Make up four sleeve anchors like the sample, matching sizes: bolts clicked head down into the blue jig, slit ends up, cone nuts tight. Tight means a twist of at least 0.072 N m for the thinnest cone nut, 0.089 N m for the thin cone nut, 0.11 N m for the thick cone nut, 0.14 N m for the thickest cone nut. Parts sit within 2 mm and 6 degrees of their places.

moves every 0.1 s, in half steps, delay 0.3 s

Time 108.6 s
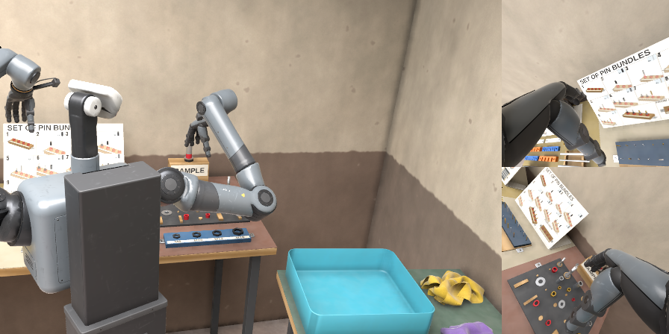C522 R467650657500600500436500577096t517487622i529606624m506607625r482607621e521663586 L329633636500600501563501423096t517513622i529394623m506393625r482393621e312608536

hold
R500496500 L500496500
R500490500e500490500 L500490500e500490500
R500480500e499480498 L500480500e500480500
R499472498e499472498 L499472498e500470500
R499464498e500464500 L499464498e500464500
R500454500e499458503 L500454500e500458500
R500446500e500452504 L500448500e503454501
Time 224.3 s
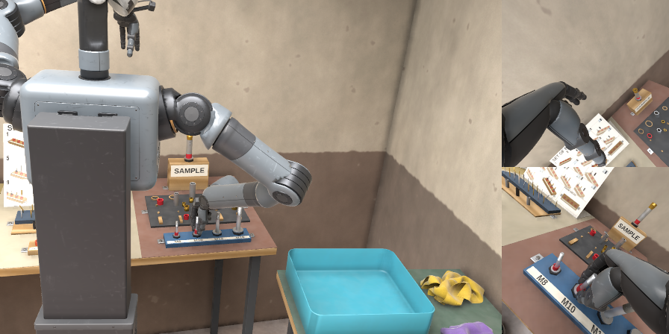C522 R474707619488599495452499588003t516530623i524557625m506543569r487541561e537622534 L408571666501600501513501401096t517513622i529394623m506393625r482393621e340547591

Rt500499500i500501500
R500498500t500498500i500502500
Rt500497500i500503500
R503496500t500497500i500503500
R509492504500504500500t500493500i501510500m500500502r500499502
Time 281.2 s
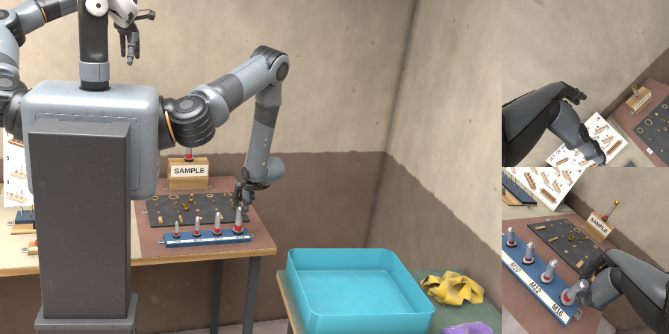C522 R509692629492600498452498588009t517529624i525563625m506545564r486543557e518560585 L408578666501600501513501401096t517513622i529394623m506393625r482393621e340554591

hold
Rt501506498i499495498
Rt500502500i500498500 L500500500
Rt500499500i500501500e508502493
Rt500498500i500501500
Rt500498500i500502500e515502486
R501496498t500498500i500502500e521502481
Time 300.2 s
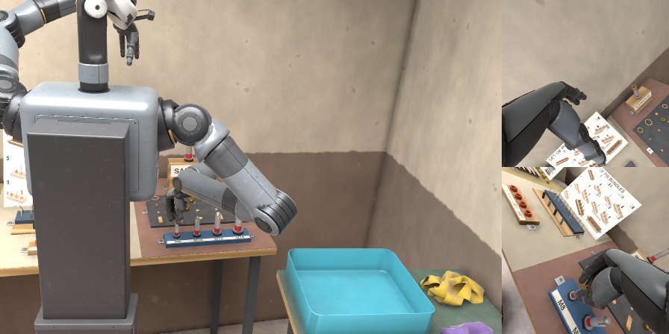C522 R457695611500600500431500572014t517532624i525561625m506564626r487540567e529637524 L407578666501600501513501401096t517513622i529394623m506393625r482393621e340554591

R460498490
R468498469
R498498466t503504500
R529498481t503506500
R541502508t501502500
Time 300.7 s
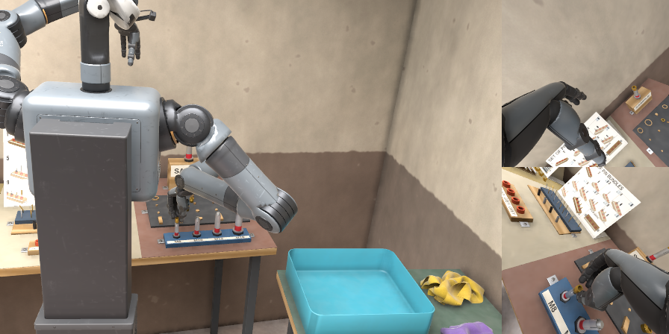C522 R456696615500600500431500572016t514529624i525561625m506561625r487540567e528639529 L408579667500600501513501401096t517513622i529394623m506393625r482393621e340554591

R533504529
R503502532t500499500
R473502517
R462498491
R470498470
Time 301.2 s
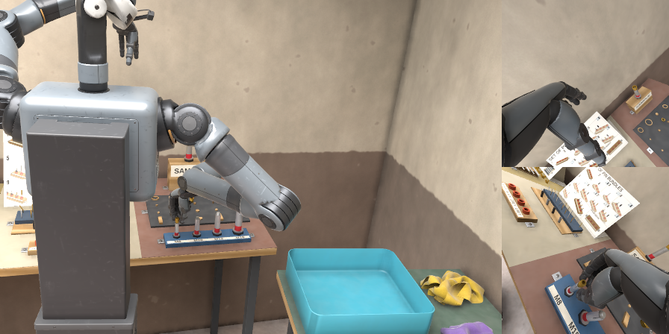C522 R460695614500600500431500572014t517533623i525566626m506561625r487540567e531635526 L407578666501600501513501401096t517513622i529394623m506393625r482393621e340554591

R498498466t503505499
R529498481t502506499
R541502508t500502500
R533504529
R503502532
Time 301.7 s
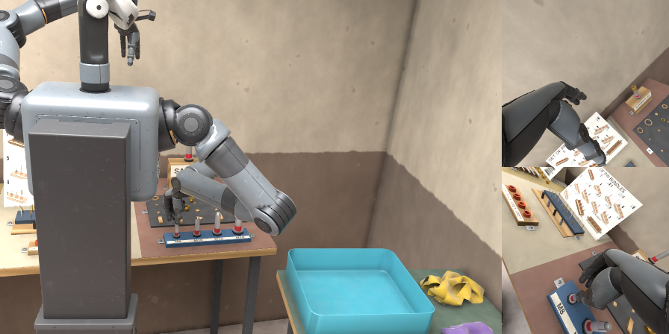C522 R455696611500600500431500572013t517531624i525561625m506561625r487540567e529638526 L408578666501600501512501401096t517513622i529394623m506393625r482393621e341554591

R473502517
R460498490
R470498470
R497498468t504504499
R529498481t504506499
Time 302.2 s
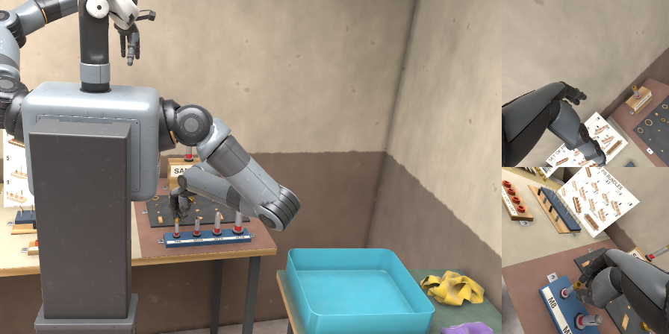C522 R458696616500600500431500572012t516532624i525561625m506561625r487540567e530638529 L408578666500600501513501401096t517513622i529394623m506393625r482393621e340554591

R541502508t501502499
R533504529t499500500
R503502532t499499500
R473502517
R460498490
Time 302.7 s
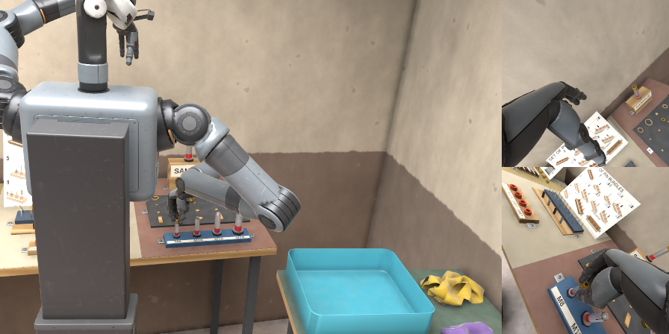C522 R459695612500600500431500572014t517533623i525564625m506564625r487540567e531635525 L407578666501600501513501401096t517513622i529394623m506393625r482393621e340554591

R470498470
R498498466t504504500
R529498481t504506499
R540500510t501502500
R534504528
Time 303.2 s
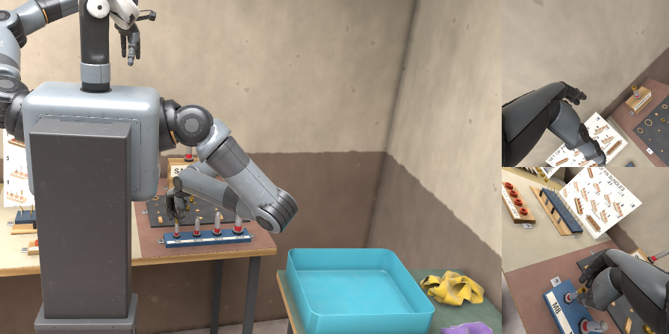C522 R455696613500600500431500572017t514528624i525561625m506561625r487540567e529639528 L408578666500600501512501401096t517513622i529394623m506393625r482393621e341554591

R514504525
R490502510
R480498493i500497499
R483498483
R491498486i500500499
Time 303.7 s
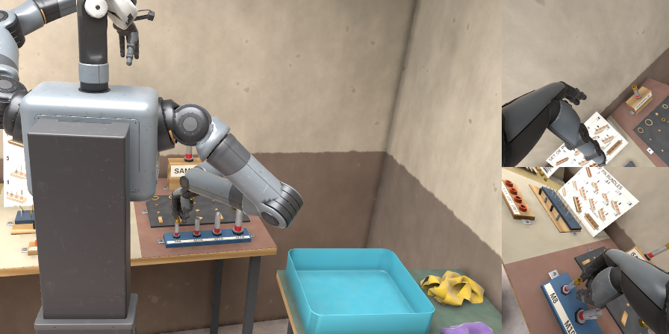C522 R461696615500600500431500572013t517533624i525563625m506561625r487540567e532635528 L408578666501600501513501401096t517513622i529394623m506393625r482393621e340554591

R496500492i500501500
Ri500501500
R502502501
hold
hold
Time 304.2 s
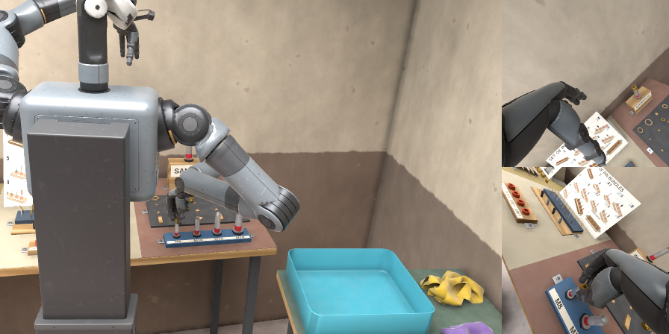C522 R457696612500600500431500572012t517533624i525561624m506561624r487540567e530637527 L408578666501600501513501401096t517513622i529394623m506393625r482393621e340554591

R506500509
R509500519
R497500520
R483500513
R476500489
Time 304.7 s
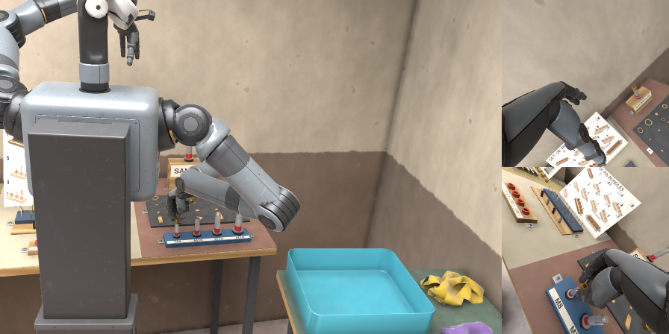C522 R457696613500600500431500572012t517533624i525561624m506561624r487540567e531637527 L408578666501600501513501401096t517513622i529394623m506393625r482393621e340554591

R475498469t501504499
R498498469
R529498481t503506498
R540502507t501502499
R531502528t500499500
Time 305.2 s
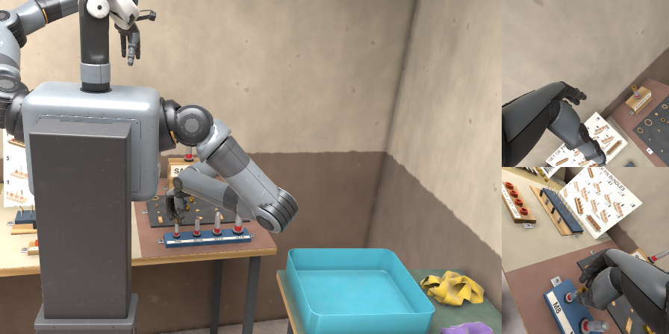C522 R455696613500600500431500572016t515528625i525561624m506561624r487540567e529639528 L408578666500600501513501401096t517513622i529394623m506393625r482393621e340554591

R503502532t499499501
R471502519i499494499
R462500491i500498500 L502500501
R470498470 L497500498
R498498466t504505499
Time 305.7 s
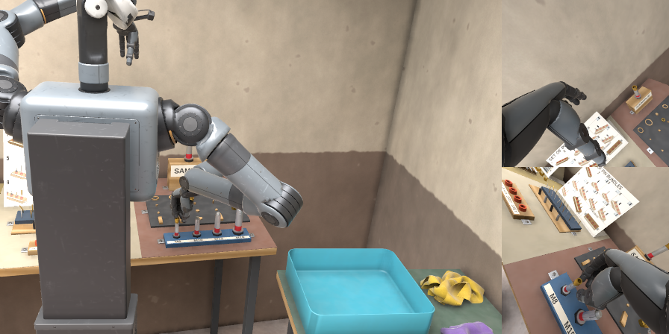C522 R460696615500600500431500572012t517533623i525563625m506561625r487540567e532635529 L408578666501600501513501401096t517513622i529394623m506393625r482393621e340554591

R527498480e513476472 L495498496
R538500508t501502499e516478495
R533502529
R505502534t500499500
R473502517
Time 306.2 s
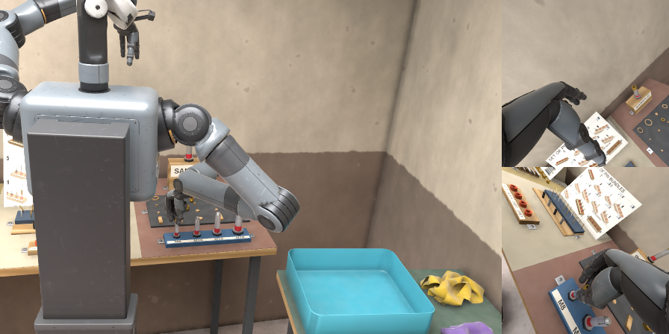C522 R457696611500600500431500572013t517533624i525561625m506564626r487540567e530636525 L408578666501600501513501401096t517513622i529394623m506393625r482393621e340554591

R460500490
R470498470
R498498466t503505500
R529498481t503506499
R540502510t501502500
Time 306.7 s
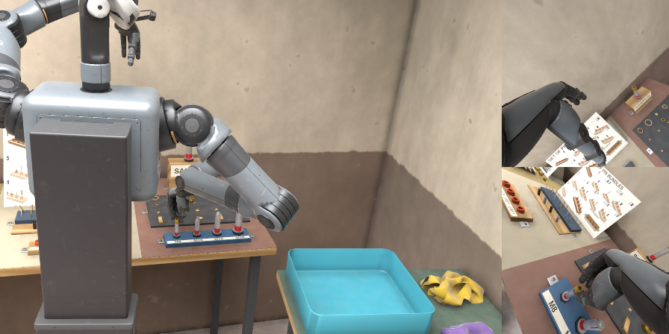C522 R456696615500600500431501572016t514528624i525561625m506561625r487540567e529638529 L409579667500600501513501401096t517513622i529394623m506393625r482393621e340554591

R533504529
R506502532t499499500
R473502517
R460500490
R470498470
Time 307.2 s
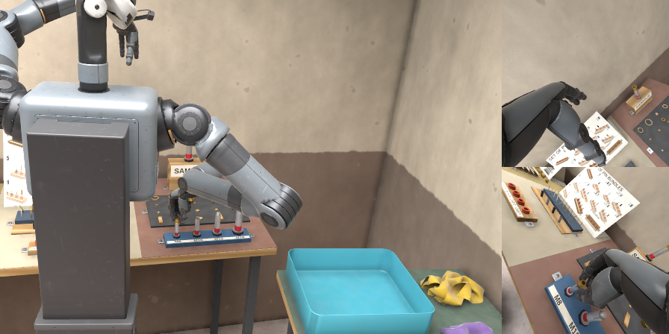C522 R460696614500600500431500572014t517533624i525566626m506561625r487540567e532635527 L407578666501600501513501401096t517513622i529394623m506393625r482393621e340554591

R497496468t504505499
R529498481t504506499
R541502508t501502500
R533502529
R505502534
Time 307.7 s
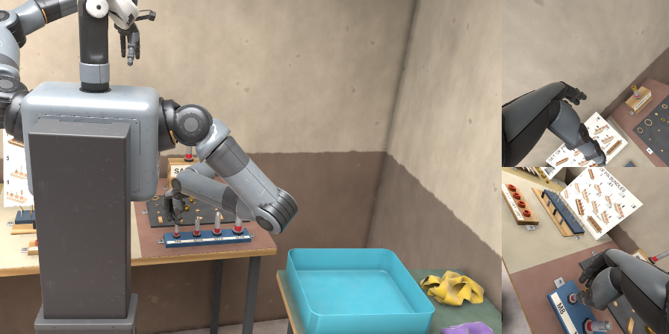C522 R455696611500600500431500572013t516531624i525561625m506561625r487540567e529638527 L408578666501600501512501401096t517513622i529394623m506393625r482393621e341554591

R473502520
R460500490
R468498469
R498498466
R529498481t504506499
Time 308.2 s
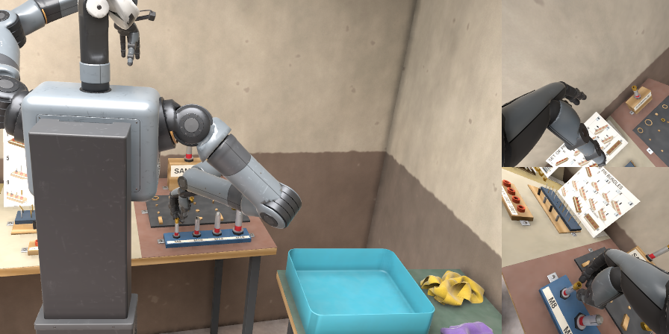C522 R459696616500600500431500572012t517533624i525561625m506561625r487540567e531637530 L408578666500600501513501401096t517513622i529394623m506393625r482393621e340554591

R541500508t501502499
R533502529
R505502534t499499500
R473502520
R460500490
